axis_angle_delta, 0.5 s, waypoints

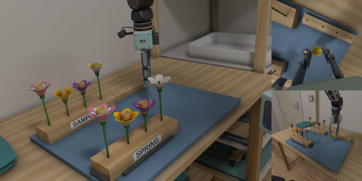R 618 172 98, 1 0 -100, 88 -48 0, 46. Base. Camera -259 545 470, 86 -32 -40, -38 -92 -10

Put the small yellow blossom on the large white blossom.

position: -14.7 4.6 12.0; rotation: -0.05 0.05 -1.00 5.3; gripper: 4.6
base: 0.0 0.0 0.0
